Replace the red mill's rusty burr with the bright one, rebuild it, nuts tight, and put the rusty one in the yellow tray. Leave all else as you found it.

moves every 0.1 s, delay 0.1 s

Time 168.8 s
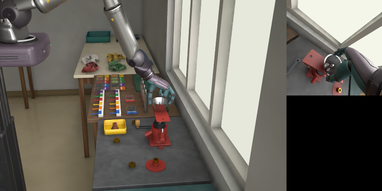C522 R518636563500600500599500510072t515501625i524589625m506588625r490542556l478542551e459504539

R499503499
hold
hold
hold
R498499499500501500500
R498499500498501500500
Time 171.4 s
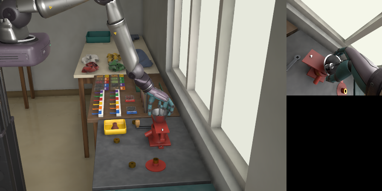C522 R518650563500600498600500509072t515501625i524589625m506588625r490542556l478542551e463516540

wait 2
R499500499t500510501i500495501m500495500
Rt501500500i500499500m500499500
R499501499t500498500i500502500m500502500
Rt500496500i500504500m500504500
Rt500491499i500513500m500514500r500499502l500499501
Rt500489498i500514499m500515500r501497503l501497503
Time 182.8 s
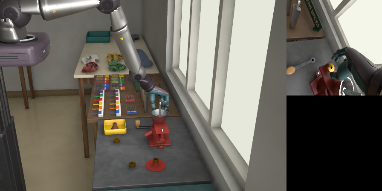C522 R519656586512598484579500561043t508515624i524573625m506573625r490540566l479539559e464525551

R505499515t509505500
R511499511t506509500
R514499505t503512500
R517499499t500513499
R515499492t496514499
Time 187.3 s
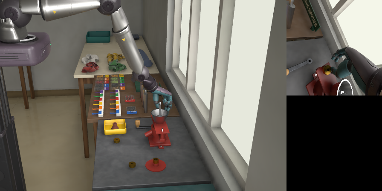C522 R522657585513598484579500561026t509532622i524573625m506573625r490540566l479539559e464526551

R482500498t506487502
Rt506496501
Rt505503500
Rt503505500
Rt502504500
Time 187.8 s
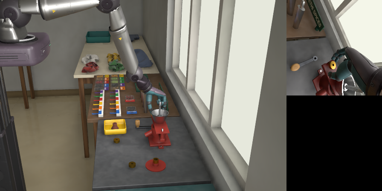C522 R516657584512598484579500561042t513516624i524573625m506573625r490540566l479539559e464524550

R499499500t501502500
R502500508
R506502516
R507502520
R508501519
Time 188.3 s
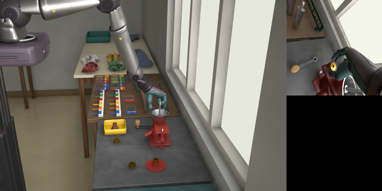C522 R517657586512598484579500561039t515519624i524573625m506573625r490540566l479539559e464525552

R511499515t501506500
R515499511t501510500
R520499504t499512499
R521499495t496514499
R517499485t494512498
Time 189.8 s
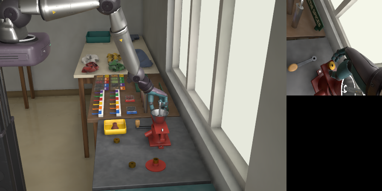C522 R517657584513598484578500563039t513519624i524573625m506573625r490540566l479539559e464525547

R499500497500481500500i500495500m500495500
R500499498500486500500i500495500m500495500
Rt500501500m500495500
Ri500495500m500495500
Rt500504500i499499500m500499500
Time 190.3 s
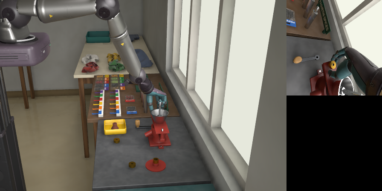C522 R516657584516598487563500578032t515520624i524567625m506566625r490540566l479539559e464529535

Rt501513497i499495498m500495497r500501498l500500499
Rt502524493i498490496m499490495r500500497l501500497
Rt503528490i498486495m499486493
R499499499501504500500t502525491m499487494r500500497
R499499500501510500500t502526491i498484495m500485494r500500497l500500498
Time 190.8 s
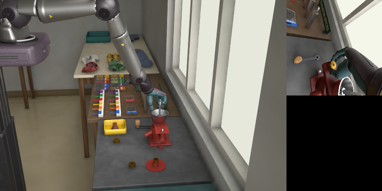C522 R516658584516598487562500578022t516527623i524565625m506564624r490540563l479539557e464529534

R499498500500516500500l500500498
R499498500500520500500t501517495i498488497m500489496r500500497l500500498
R499499500500521500500t502518495l501501498
R500499499500521500500t504522493i498488496m499487495r500501497l500501498
R500499499499521500500t506525491i498487495m499486494l500501498
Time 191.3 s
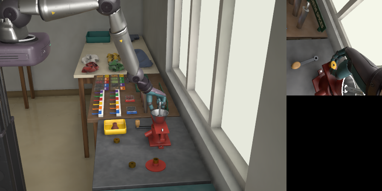C522 R516657584513598485577500564022t513527623i524563625m506564625r491540559l479539554e464525546

R500499498499522500500t507527491m499485494
R500498499499522500500r499501499l500501498
R500498498500522499500i497487496r499501499
R500498498500519499500
R500498498500514499500
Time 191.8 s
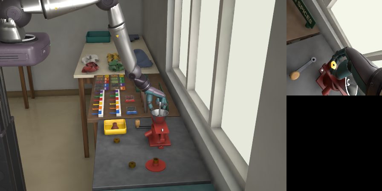C522 R516658584507598482593500538021t512527623i524563625m505563625r490541557l478541551e461523565

R500499498499510500500t509526490r500502499l500501500
R500499498499508500500
R500499498499508500500e494502516
R499499498500508500500t511527490
R499498497500508500500
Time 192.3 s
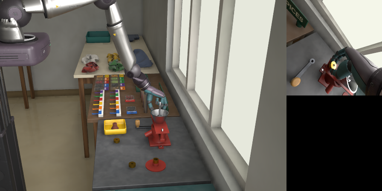C522 R516658584505598481597500523021t511527623i524562625m505563625r490543556l478542551e458524574

R499499497500508500500
R499499497499508500500
R499499499500498500500
hold
hold
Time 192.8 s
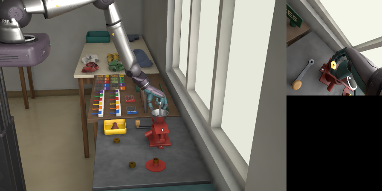C522 R516657584503598480599500514021t513527623i524562625m505563625r490543556l478542551e456524578

hold
hold
Rt505514496i499493498m500493497
R499498499t499500500i501500500m500499500
Rt500498500i500502500m500502500
Rt500496500i499504500m500504500
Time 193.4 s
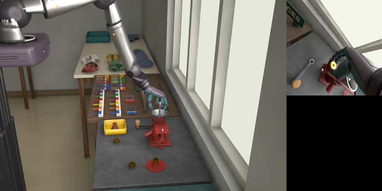C522 R516657584504598481598500518023t513525624i524563625m505564625r490543556l478542551e457524576

Rt501493500i500509500m500509500r500499502l500499501
Rt502494500i500509500m501509500r500500504l501498505
Rt501497500i500506500m501506500r500499504l500499503
Rt501500500r500497504l501498505
R499494499t500501501r500497504l500499504
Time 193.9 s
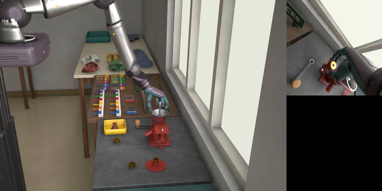C522 R516657584504598481598500518039t515519624i524573625m506574625r490542560l478541554e457524576

R499485499r500500503
R498473498r500501503
R496463496r500500502l501500502
R488461487501500500500r500500502
R477465475
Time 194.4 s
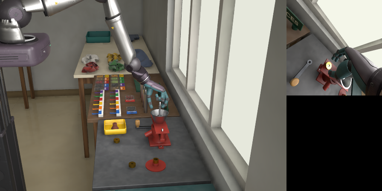C522 R516648584504598481598500518039t515520625i524573625m506574625r490541565l479539559e456517576

R466475461503500501500r500500501
R460486452504500501500
R458497446504500501500
R460506443505499501500e509500424
R462514442505499501500e507510420
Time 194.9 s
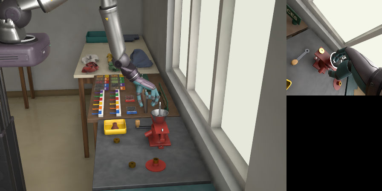C522 R502641566503599484598500518038t515520625i524573625m506574625r490541566l479539560e457504557

R466519441506500501500
R470524441506500501500
R474528440506500501500
R478533440506500501500
R483537441506500501500
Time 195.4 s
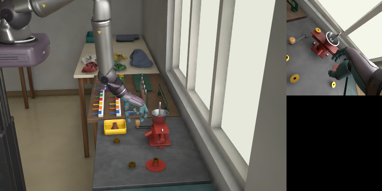C522 R490650542502600492598500518038t515520625i524573625m506574625r490541566l479539560e459511525

R488540442505500501500
R492542443505499501500
R497543447
R501543452503500500500
R503538463
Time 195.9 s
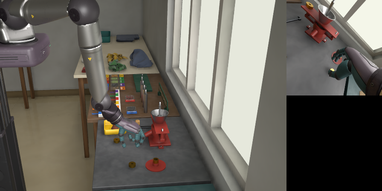C522 R486668519500600499598500519038t515520625i524573625m506574625r490541566l479539560e451528497

R503529475
R502519487
hold
hold
hold
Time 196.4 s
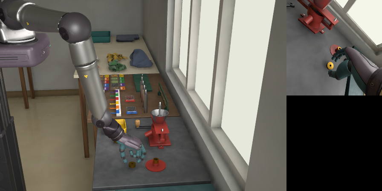C522 R488678510500600500598500519038t515520625i524573625m506574625r490541566l479539560e446540488

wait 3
R499499501
hold
hold
R499505501
R499511502t500506500i500496500m500495500
R499515502
R500513501t500506500i500496500m500495500
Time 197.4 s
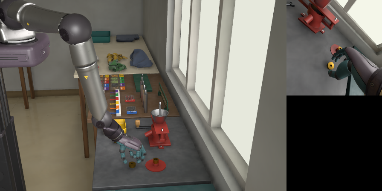C522 R488679511500600500598500519037t515521625i524573625m506573625r490541566l479539560e446542488

R500509501t500505500i500496500m500495500
Rt500505500i500496500m500495500
Rt500501500i500496500m500495500
R499500500i500496500m500500499
Rt500504499i500501500m500498499
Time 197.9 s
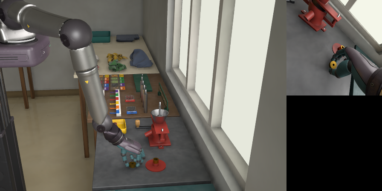C522 R488683511500600500598500519024t515527625i524566625m506566626r490541566l479539560e446546489

Rt501510498i500499500m500497499r500500499l500500499
Rt501513497i499498499m500495499r500500497l500500497
Rt501510498
R499500500i499496499r500500497
Rr500500497l501501498
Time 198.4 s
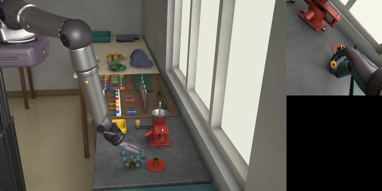C522 R488683511500600500598500519023t515529625i523566625m506567626r490540563l479539557e446546489

Rl501501498
Rt500509498r500500497l501501498
Rr500500497l500500498
hold
Rr500501498l500500498
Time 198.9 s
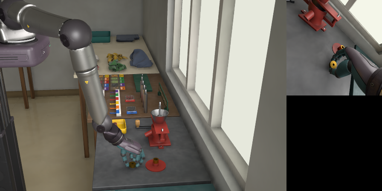C522 R488683511500600500598500519023t515528625i523566625m506566625r490540559l479540554e446546489

R499495500
R499485500
R503473504t499508498r499501499l500501499
R510461510
R520456520
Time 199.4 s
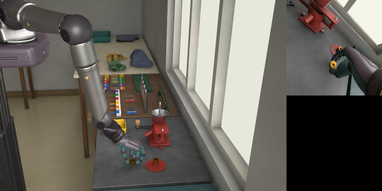C522 R488678511500600500598500518023t515528625i523566625m506567626r490542557l479541552e446542489

R530455530t500510497i500496499m500494498r500501499l500501499
R538459537t501511497i500495499m500493498
R543462542500501500500t501512497
R545466543
R547469545
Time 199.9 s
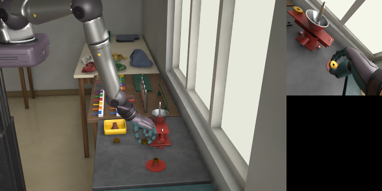C522 R502661524500600500598500518022t515529624i524566625m507566626r490543556l478542551e453526501

R545474543
R540480539
R530489529
R518497518
R508502508
